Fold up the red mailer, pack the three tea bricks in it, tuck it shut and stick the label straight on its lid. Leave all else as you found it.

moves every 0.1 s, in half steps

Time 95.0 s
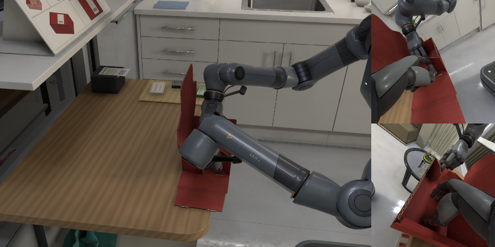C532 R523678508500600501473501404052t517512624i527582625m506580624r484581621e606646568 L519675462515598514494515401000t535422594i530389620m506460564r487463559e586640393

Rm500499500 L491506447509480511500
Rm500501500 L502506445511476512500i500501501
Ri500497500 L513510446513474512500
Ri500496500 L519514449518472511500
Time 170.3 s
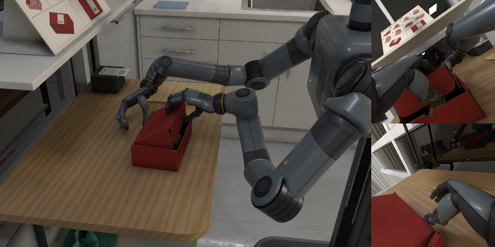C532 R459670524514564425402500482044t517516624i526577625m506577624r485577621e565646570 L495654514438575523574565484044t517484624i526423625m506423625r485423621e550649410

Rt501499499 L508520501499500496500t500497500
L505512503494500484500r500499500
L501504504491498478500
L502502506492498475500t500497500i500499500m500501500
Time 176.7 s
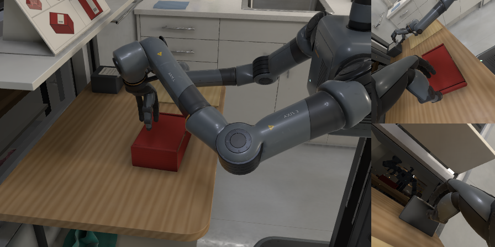C532 R440664619414550512450413507023t517528623i525567624m506570625r485569621e574645581 L475645485507597479493479402051t517487624i527419625m506419625r484419621e528620414

hold
hold
R503500500t500502500i500497500m500497500r500498500
Rt500506500i499493500m500495500r500496500
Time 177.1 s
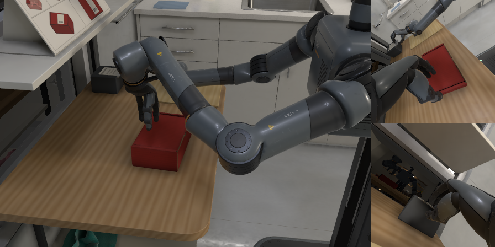C532 R439664619414550512450414507026t516526624i525568625m506568625r485568621e573645581 L475645485507597479493479402051t517487624i527419625m506419625r484419621e528620414

Rm500495500
Rt500505500i499493500m500495500r500496500
Rt500505500i499493500m500495500r500496500
Rt500505500i499493500m500495500r500496500
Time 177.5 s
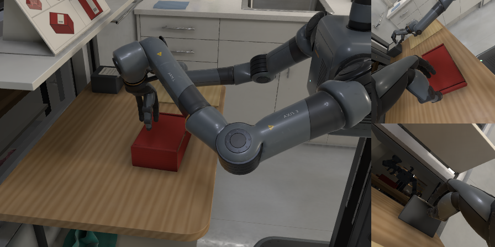C532 R439664619414550512450414507010t517533624i525559625m506561625r486563621e573645581 L475645485507597479493479402051t517487624i527419625m506419625r484419621e528620414

Rt500505500i500498499m500495500r500496500
Rt500505500i500499499m500495500r500496500
Rt500505500m500495500r500496500
Ri500498499m500499499r500495500
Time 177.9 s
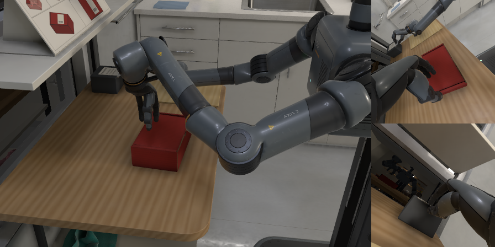C532 R440664619414550512450413507003t517537624i524558625m506557626r486558621e573645581 L475645485507597479493479402051t517487624i527419625m506419625r484419621e528620414

Rt501508497i500494498m500497498r501492500
Rt502515494i499491497m500494497
Rt502519492i499488496m500492497r500498499
Ri499489496m500493497r500496498
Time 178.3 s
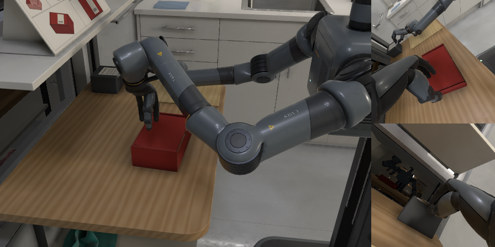C532 R440663619414550512451413507000t517541623i524556625m506556625r487554621e573645581 L475645485507597479493479402051t517487624i527419625m506419625r484419621e528620414

R500498500i499489496m500493497
R498490501r500497499
R497484500t503515494
R498478501t503516494i499489496r500497499
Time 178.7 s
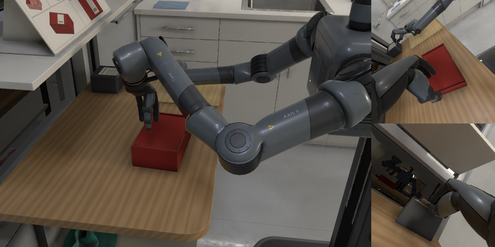C532 R439661619414550512450414507000t516542623i524554624m506555624r487554621e573645582 L475645485508597479493479402051t517487624i527419625m506419625r484419621e528621414

R500470500r500496498
R504460499
R509450498t502514494r500499500
R514440498
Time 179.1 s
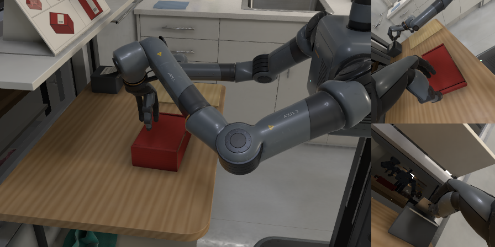C532 R440653619414550512450414507000t517543622i524554625m506555625r487550619e576645583 L475645485507597479493479402051t517487624i527419625m506419625r484419621e528620414

R519430497
R521432497
R514456498501500502500
hold
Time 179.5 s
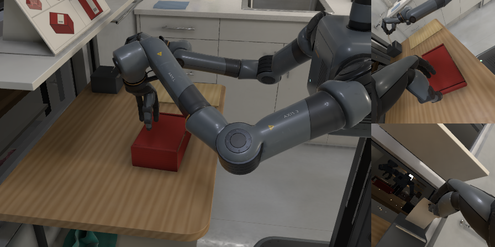C532 R444640619414550512450413507000t516543622i524554625m506555625r487550620e580647584 L475645485507597479493479402051t517487624i527419625m506419625r484419621e528620414

R498498501
hold
hold
hold
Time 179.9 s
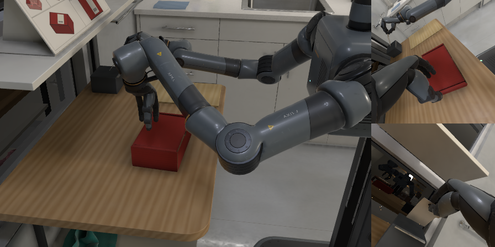C532 R443640619414550512450413507000t516543622i524554625m506555625r487550620e580647584 L475645485507597479493479402051t517487624i527419625m506419625r484419621e528620414

Rt502511496i499491496
Rt502509497m500495498
Rt502508497i499492497
Rt502508497i499493497m500496498
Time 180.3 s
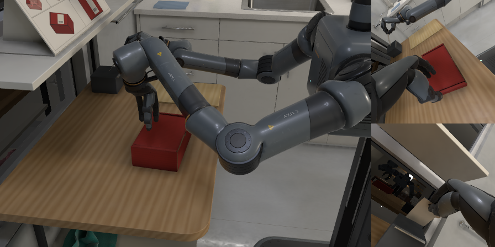C532 R443640619414550512451413507000t517542623i524554624m506555625r487550620e580647584 L475645485507597479493479402051t517487624i527419625m506419625r484419621e528620414

Rt501507498i500494498
Re491502489
Rt501507498r500501500
hold
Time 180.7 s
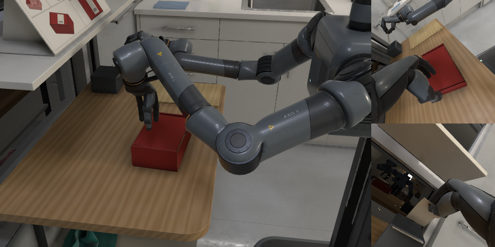C532 R444640620414550513451413507000t516542623i524554625m506555625r487550620e579647583 L475645485507597479493479402051t517487624i527419625m506419625r484419621e528620414

Rt501506498e490506485
R500500497
R522504467
R553496427500502500500
